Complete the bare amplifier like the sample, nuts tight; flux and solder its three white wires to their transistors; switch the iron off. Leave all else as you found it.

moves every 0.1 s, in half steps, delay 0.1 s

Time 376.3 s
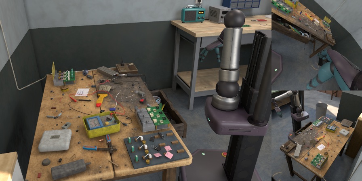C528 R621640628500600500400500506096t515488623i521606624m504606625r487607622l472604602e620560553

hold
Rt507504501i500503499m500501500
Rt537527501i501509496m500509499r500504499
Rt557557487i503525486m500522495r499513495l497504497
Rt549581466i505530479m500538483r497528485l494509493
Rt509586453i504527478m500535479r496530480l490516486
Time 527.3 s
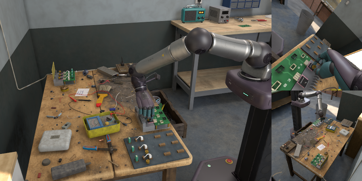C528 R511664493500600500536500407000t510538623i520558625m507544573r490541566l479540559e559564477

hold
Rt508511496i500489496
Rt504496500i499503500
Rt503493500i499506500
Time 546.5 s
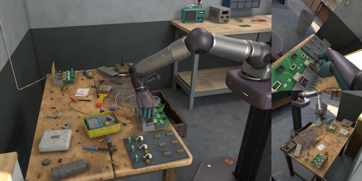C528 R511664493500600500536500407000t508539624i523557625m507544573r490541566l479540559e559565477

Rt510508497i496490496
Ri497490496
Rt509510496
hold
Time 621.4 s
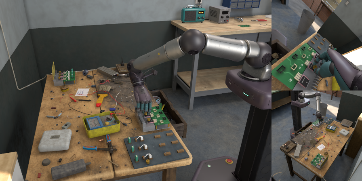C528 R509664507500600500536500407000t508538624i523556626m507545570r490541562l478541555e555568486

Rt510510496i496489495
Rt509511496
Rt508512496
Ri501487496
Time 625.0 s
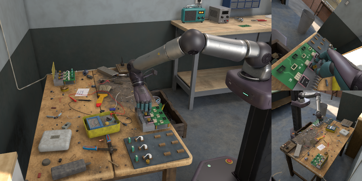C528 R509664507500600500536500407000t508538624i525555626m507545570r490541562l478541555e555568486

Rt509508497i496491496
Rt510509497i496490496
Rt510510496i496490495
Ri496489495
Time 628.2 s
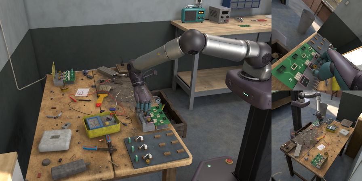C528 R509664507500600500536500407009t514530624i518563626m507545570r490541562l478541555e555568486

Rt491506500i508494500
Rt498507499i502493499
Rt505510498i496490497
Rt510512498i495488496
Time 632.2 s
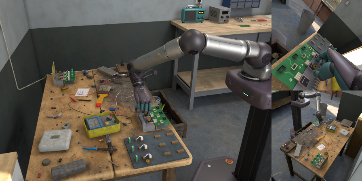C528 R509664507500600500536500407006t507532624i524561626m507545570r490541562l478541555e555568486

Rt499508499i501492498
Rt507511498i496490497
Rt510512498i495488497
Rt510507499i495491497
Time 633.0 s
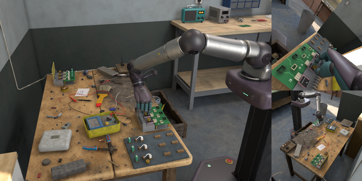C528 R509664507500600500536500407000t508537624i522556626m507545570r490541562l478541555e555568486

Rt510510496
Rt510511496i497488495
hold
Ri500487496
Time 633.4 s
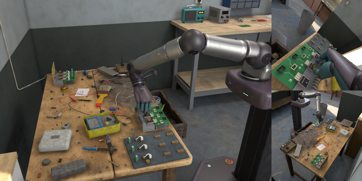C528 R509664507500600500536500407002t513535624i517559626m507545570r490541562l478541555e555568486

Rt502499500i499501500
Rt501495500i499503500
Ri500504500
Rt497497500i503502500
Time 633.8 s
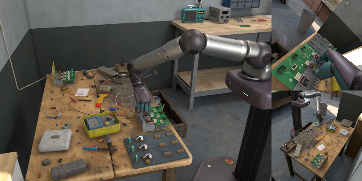C528 R509664507500600500536500407006t516532624i515562626m507545570r490541562l478541555e555568486

Rt492500500i508500500
Rt488504500i510496500
Rt489506500i509494500
Rt496507499i503493499
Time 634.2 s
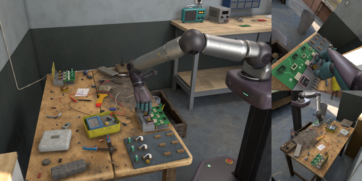C528 R509664507500600500536500407004t504534624i526559626m507545570r490541562l478541555e555568486

Rt505510499i498491498
Rt510512498i495488496
Rt511507499i495491497
hold
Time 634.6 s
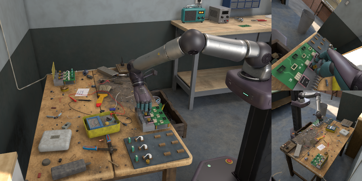C528 R509664507500600500536500407000t507539624i525555626m507545570r490541562l478541555e555568486

hold
Rt509508497i496491496
Rt510509497
Rt510510496i496490495
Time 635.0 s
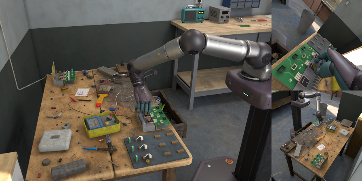C528 R509664507500600500536500407000t509537624i521557626m507545570r490541562l478541555e555568486

Rt510511496
Ri498488496
Rt508512496i499487496
Rt504499500i498500500
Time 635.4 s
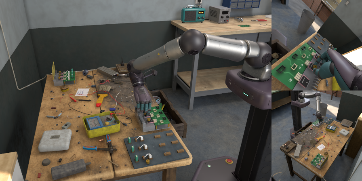C528 R509664507500600500536500407002t513536624i517559626m507545570r490541562l478541555e555568486

Rt503496500i499502500
Rt501495499i499504499
Rt499496499i501502499
Rt493498500i505501500
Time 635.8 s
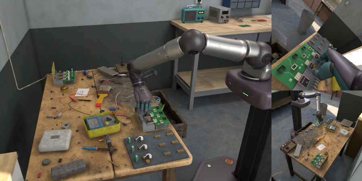C528 R509664507500600500536500407007t516531624i515562626m507545570r490541562l478541555e555568486

Rt489502500i510498500
Rt488506500i510495500
Rt493507500i506494499
Rt502509500i500492499
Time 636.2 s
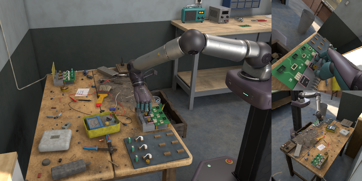C528 R509664507500600500536500407002t503535624i527558625m507545570r490541562l478541555e555568486

Rt508511498i495489497
Rt510511498i495488497
Rt510507499i496491497
hold
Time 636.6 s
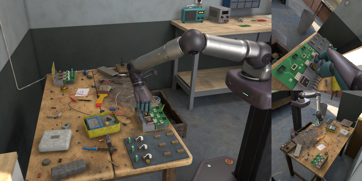C528 R509664507500600500536500407000t507539624i525555626m507545570r490541562l478541555e555568486

Rt510507498i496491496
Rt510508497i496491496
Rt510509496i496490495
Rt510510496i496489495
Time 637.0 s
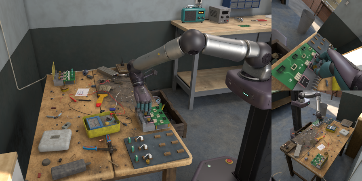C528 R509664507500600500536500407000t509537624i522557626m507545570r490541562l478541555e555568486

hold
Rt508512496
Rt507513496i500487496
Rt503498500i499501500
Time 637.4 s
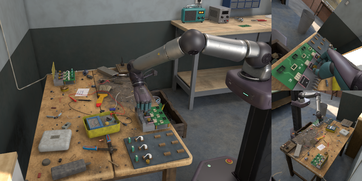C528 R509664507500600500536500407002t514535624i517559626m507545570r490541562l478541555e555568486

Rt502495500i499504500
Rt500495500
Rt495497500i503502500
Rt491501500i508499500
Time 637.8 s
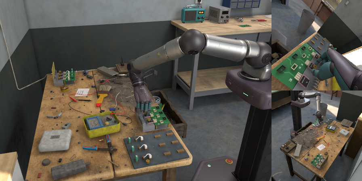C528 R509664507500600500536500407009t515530624i516563626m507545570r490541562l478541555e555568486

Rt489505500i511496500
Rt491506499i508494499
Rt498507499i502493499
Rt505510499i496490498
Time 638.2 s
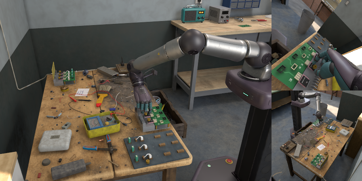C528 R509664507500600500536500407001t504535624i527558625m507545570r490541562l478541555e555568486

Rt510512498i495488496
Rt510507499i496491497
hold
Rt509507498i496491496
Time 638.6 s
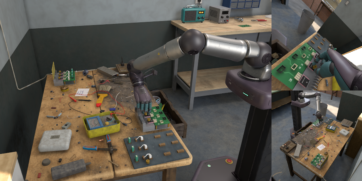C528 R509664507500600500536500407000t507539624i525555626m507545570r490541562l478541555e555568486

Rt510508497i496491496
Ri496490496
Rt510510496i496489495
hold
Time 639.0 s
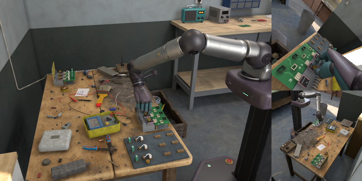C528 R509664507500600500536500407000t510536624i520558626m507545570r490541562l478541555e555568486

Rt509512496i498488496
hold
Rt504499500i498500500
Rt502496500i498503499
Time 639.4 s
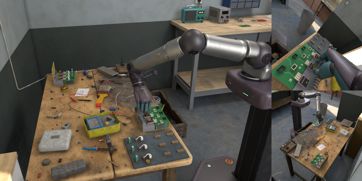C528 R509664507500600500536500407003t515535624i517560626m507545570r490541562l478541555e555568486

Rt502495500i499504499
Rt498496500i502502500
Rt493499500i507500500
Rt488503500i510497500
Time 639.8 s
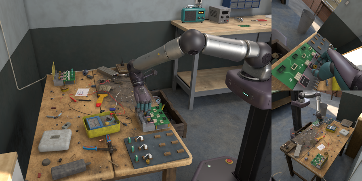C528 R509664507500600500536500407009t515530624i517563626m507545570r490541562l478541555e555568486

Rt489506500i510495500
Rt495507499i505494499
Rt503509499i498491498
Rt508511498i494488496
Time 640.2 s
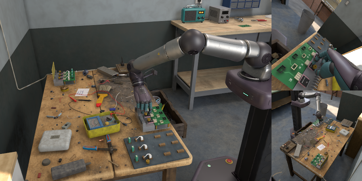C528 R509664507500600500536500407000t504536624i528557625m507545570r490541562l478541555e555568486

Rt509511498i494488496
Rt510507499i496492498
Ri497492497
Rt510508498
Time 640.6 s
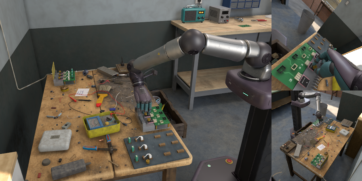C528 R509664507500600500536500407000t508538624i523556626m507545570r490541562l478541555e555568486

Rt510508497i497490496
Rt510509496i496490495
Rt510510496i496489495
hold
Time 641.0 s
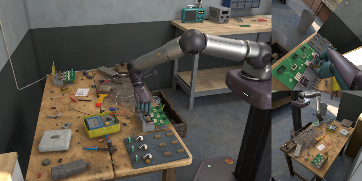C528 R509664507500600500536500407001t511536624i519558626m507545570r490541562l478541555e555568486

Rt508512496
Ri500487496
Rt503497500i498502500
Rt503495500i498504500
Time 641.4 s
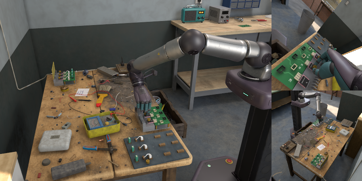C528 R509664507500600500536500407002t515535624i517559626m507545570r490541562l478541555e555568486

Rt500495500
Rt495497500i504502500
Rt490502500i509498500
Rt488505500i511495500
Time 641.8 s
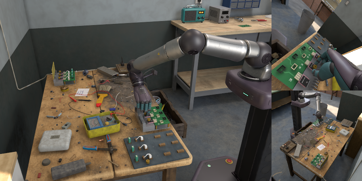C528 R509664507500600500536500407009t513530624i518563626m507545570r490541562l478541555e555568486

Rt492507499i507494499
Rt499508499i501493498
Rt507510498i496490497
Rt510511498i495488497
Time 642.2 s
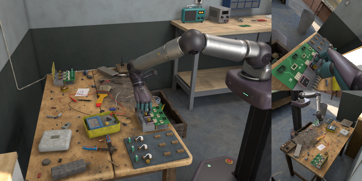C528 R509664507500600500536500407000t505539623i526555625m507545570r490541562l478541555e555568486

Rt510507500i496491498
Rt509507499i496492497
R502500501t510507498i496491496
Rt510508497i496491496
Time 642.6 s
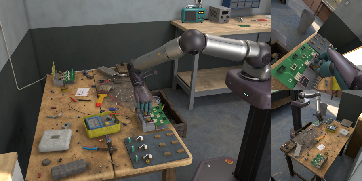C528 R509664507500600500536500407000t507538624i524556626m507545570r490541562l478541555e555568486

Ri496490496
Rt510510496i496489495
hold
Rt509512495
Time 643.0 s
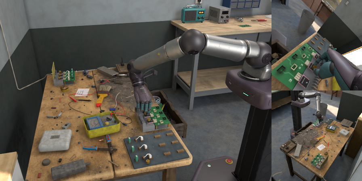C528 R509664507500600500536500407002t512535624i518558626m507545570r490541562l478541555e555568486

Ri500487496
Rt503499500i499501500
Rt502495500i499504500
Rt501495500
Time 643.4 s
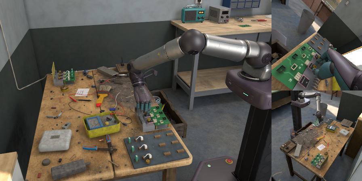C528 R509664507500600500536500407004t516534624i516560626m507545570r490541562l478541555e555568486

Rt497497500i502502499
Rt491500500i507499500
Rt488504500i511496500
Rt490506500i510495500
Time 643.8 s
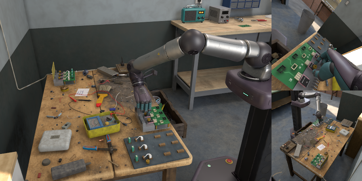C528 R509664507500600500536500407008t510531624i521562626m507545570r490541562l478541555e555568486

Rt497507500i504493499
Rt504510499i497491498
Rt509512498i494488496
Rt511507499i495491497
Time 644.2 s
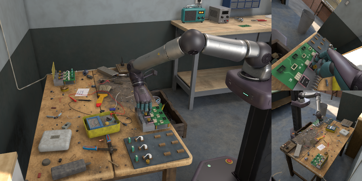C528 R509664507500600500536500407000t506539624i526555625m507545570r490541562l478541555e555568486

hold
Ri496492497
Rt509508497i496491496
Rt510509497i496490496
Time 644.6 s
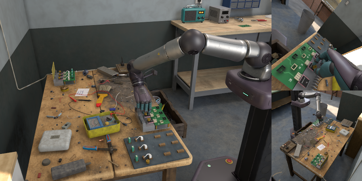C528 R509664507500600500536500407000t508538624i523556626m507545570r490541562l478541555e555568486

Rt510510496i497489496
Ri497489496
Rt509512495i497488495
hold
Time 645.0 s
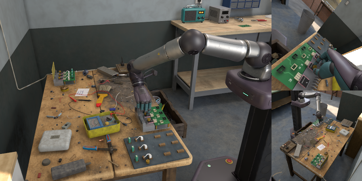C528 R509664507500600500536500407002t513535624i517559626m507545570r490541562l478541555e555568486

Rt503499500i498500500
Rt502497500i500502500
Rt501495500i499504500
Rt499496500i501503499
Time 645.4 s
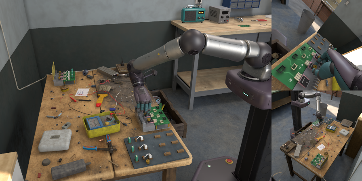C528 R509664507500600500536500407006t516532624i515562626m507545570r490541562l478541555e555568486

Rt494498500i506501500
Rt489503500i510498500
Rt488506500i510495500
Rt493507499i506493499
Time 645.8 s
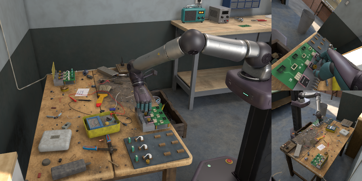C528 R509664507500600500536500407007t508532624i523562626m507545570r490541562l478541555e555568486

Rt502508499i500491498
Rt508511498i495489497
Rt510511498i495488496
Rt510507499i496492497
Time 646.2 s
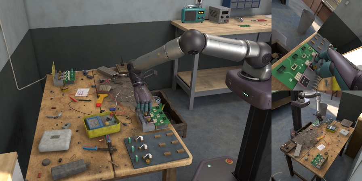C528 R509664507500600500536500407000t506539624i525555625m507545570r490541562l478541555e555568486

Ri496492497
hold
R502500501t510508497i496491496
Rt510509497i496490496
Rt510510496i496489495
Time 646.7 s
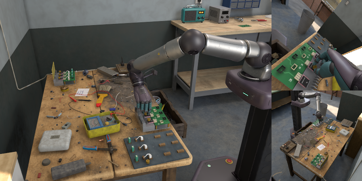C528 R509664507500600500536500407000t508537624i522557626m507545570r490541562l478541555e555568486

Rt510511496
hold
Ri500487496
Rt502498500i498501500
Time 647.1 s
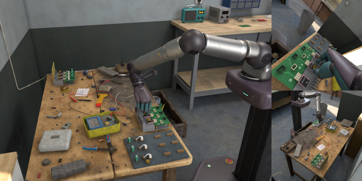C528 R509665507500600500536500407002t515535624i517559626m507545570r490541562l478541555e555568486

Rt502495500i499504500
Rt500495500
Rt496497500i504502500
Rt490501500i508499500
